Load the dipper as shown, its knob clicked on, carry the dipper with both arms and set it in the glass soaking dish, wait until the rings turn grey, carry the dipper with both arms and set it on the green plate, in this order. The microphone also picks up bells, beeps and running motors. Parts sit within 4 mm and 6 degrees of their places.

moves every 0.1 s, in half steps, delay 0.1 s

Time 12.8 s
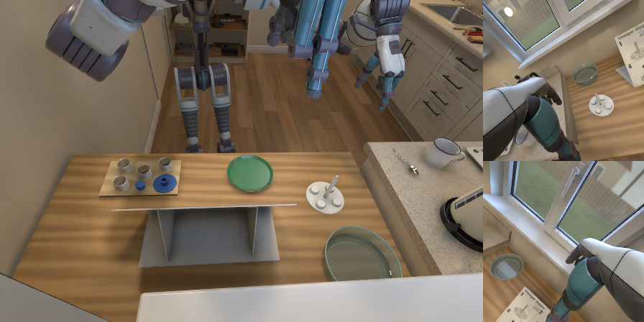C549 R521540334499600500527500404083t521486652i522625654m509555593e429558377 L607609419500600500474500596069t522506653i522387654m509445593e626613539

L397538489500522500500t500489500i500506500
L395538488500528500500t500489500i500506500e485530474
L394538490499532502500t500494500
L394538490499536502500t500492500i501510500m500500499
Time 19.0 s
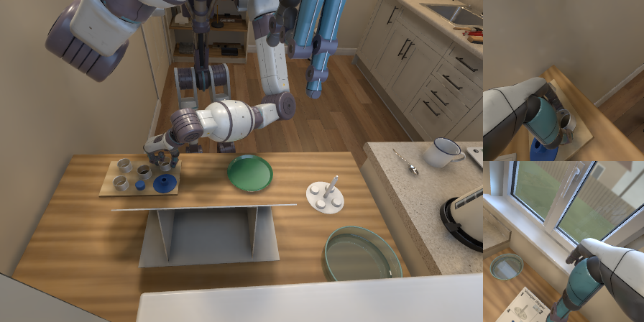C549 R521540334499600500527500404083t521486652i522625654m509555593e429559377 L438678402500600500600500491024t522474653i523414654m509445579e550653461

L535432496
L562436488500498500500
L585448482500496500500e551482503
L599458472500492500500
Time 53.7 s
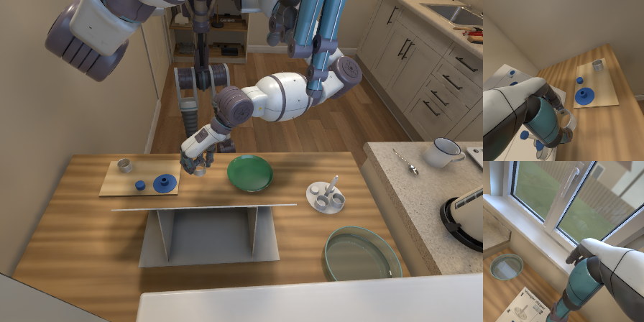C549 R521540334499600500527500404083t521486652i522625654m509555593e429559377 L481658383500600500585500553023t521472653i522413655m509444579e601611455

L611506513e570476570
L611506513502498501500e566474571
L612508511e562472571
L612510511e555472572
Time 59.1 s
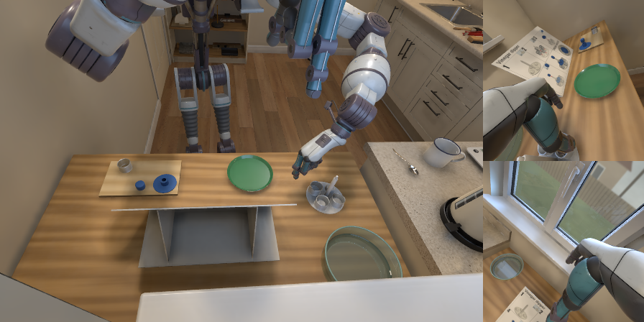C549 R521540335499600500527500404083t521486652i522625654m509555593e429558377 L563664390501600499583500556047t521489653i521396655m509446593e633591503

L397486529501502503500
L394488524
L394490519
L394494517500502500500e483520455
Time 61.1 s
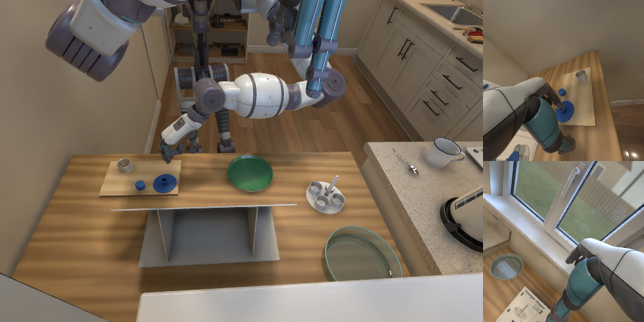C549 R521539334499600500527500404083t521486652i522625654m509555593e429558377 L450663399501600500585499553047t521489653i521396655m509445593e579624445

L392508496e406524458
L392506496e403520462
L392508498e402516465
L393508500
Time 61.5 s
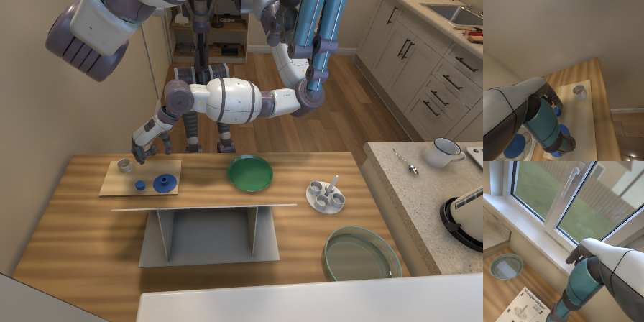C549 R521540334499600500527500404083t521486652i522625654m509555593e429558377 L428665398500600501586499552047t521489653i521396655m509445593e558628437

L399506502
L413504504
L430502503
L451502504
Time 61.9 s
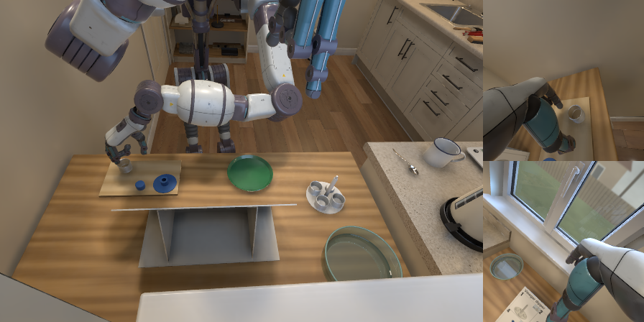C549 R521540334499600500527500404083t521486652i522625654m509555593e429558377 L408666399500600501586499552047t521489653i521396655m509445593e541630433

L467502505
L482500503
hold
L500500500500502500500
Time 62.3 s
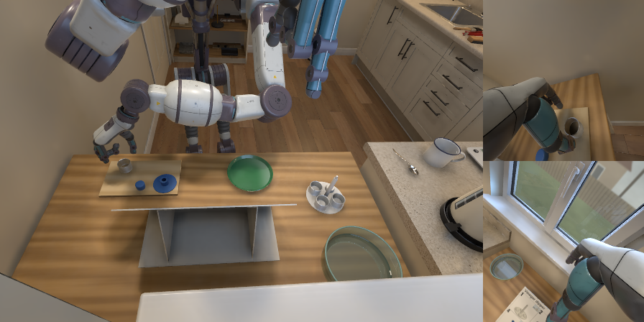C549 R521540334499600500527500404083t521486652i522625654m509555593e429558377 L401666399500600500586500552047t521489653i521396655m509445593e536630433

hold
hold
L503512499t500498500i500501500
L504524499t500494500i500505500
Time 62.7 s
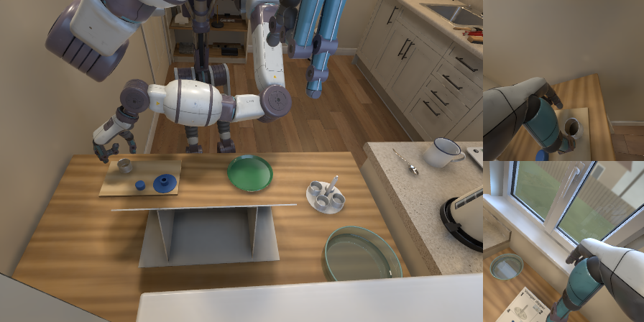C549 R521540334499600500527500404083t521486652i522625654m509555593e429558377 L401666399500600500586500551047t521489653i521396655m509445593e536630433

L504538501t500491500i500508500e507510511
L502544501t500489500i500511500e505512510
L503544499t500489500i501511500
L502538501t500490500i501511500
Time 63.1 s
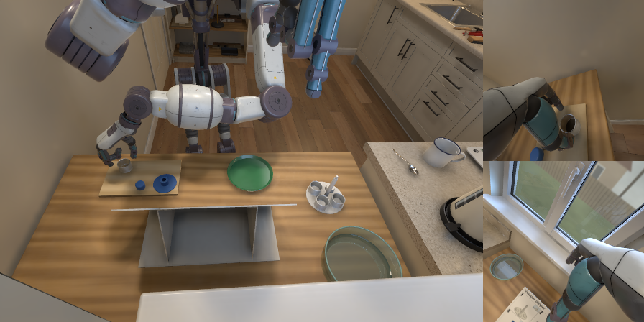C549 R521540334499600500527500404083t521486652i522625654m509555593e429559377 L402674399500600500586500551033t521479653i521405655m509445593e537633435

L500526500t500491500i501505500
L500518500t500497500
L500510500t501498499i501506499m500500499
L500506500t501492498i501512498m500501496
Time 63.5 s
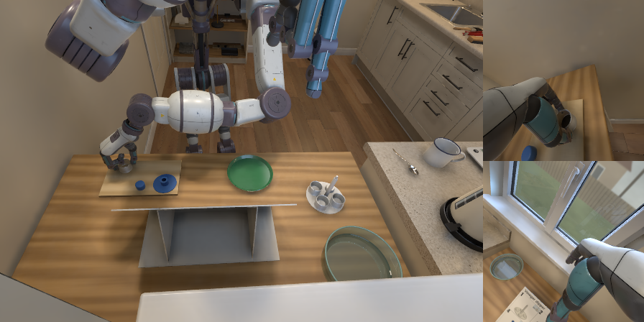C549 R521540335499600500527500404083t521486652i522625654m509555593e429559377 L402679399500600500586500551024t521473654i522411655m509445593e537635436

Lt501487497i502517496
Lm500500496
Lt502484497i503517496m500500496
Lm500500496
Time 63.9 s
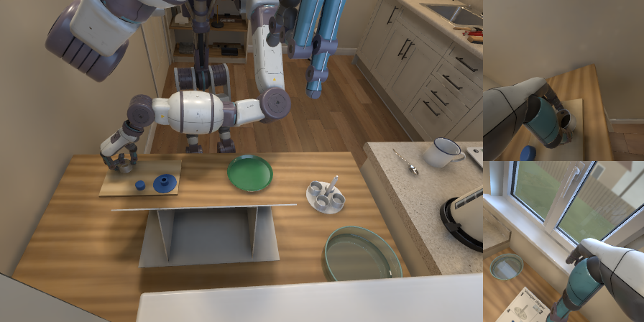C549 R521540334499600500527500404083t521486652i522625654m509555593e429559377 L402679399500600500586500551022t521473653i522413654m509446588e537635437

Li502516497m500500496
Lm500500496
hold
Lm500500496
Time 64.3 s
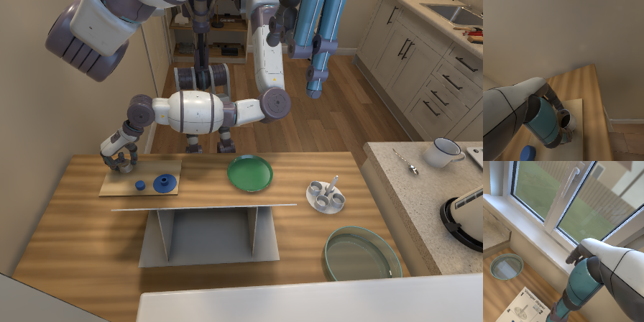C549 R521540334499600500527500404083t521486652i522625654m509555593e429559377 L402679399500600500586500551022t521473653i522414655m509446583e537635437

L500498500
L500484500
L503464499m500499498
L518442497
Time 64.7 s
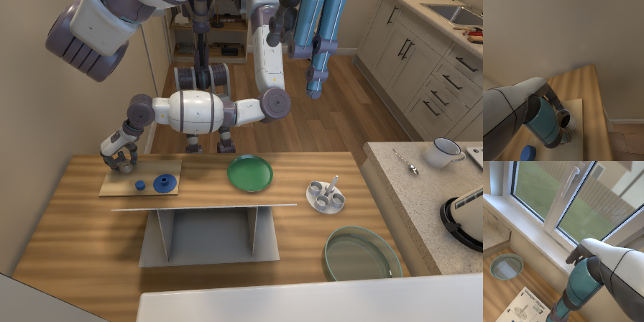C549 R521540334499600500527500404083t521486652i522625654m509555593e429559377 L402676399500600500586500551023t521473653i522414655m509446580e537634436

L539432495
L566436495500496500500e561470492
L591450497500494500500
L605462499502488501500
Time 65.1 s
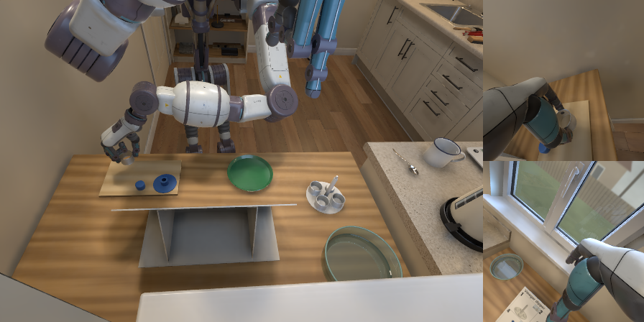C549 R521540334499600500527500404083t521486652i522625654m509555593e429558377 L412664398500600499585500552023t521473653i522414655m509445579e549628434

L610472503503480499500
L610478505501474498500
L608484508501470498500
L610488509501466498500e583500549
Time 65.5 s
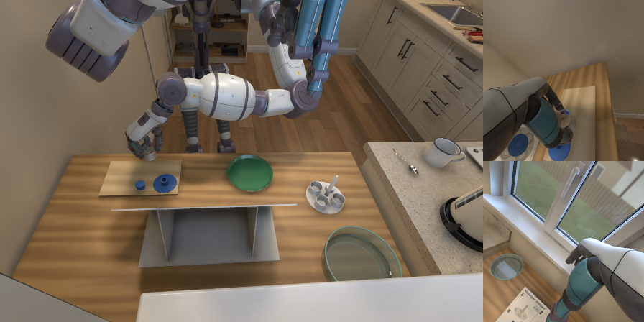C549 R521540334499600500527500404083t521486652i522625654m509555593e429559377 L438658399499600500574501567023t521473653i522414655m509445579e568629443

L612492511501464498500e580500552
L610492511501462498500e575502557
L607498514501462498500e568504559
L603500513501462498500e563502559
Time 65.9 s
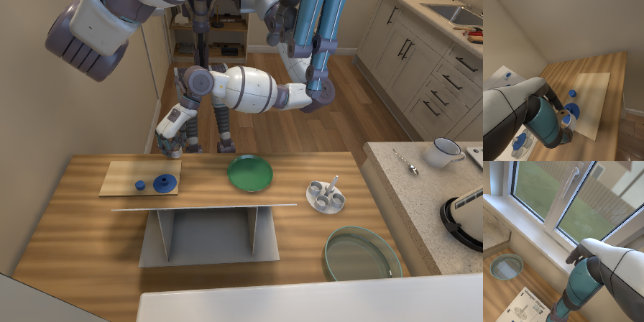C549 R521540334499600500527500404083t521486652i522625654m509555593e429558377 L457656401499600500557501582023t521473653i522414655m509445579e584629455

L601502512501462498500e559502560
L600502510501462498500e555500559
L600504510501462498500e553498560
L599506512501462498500e549496559
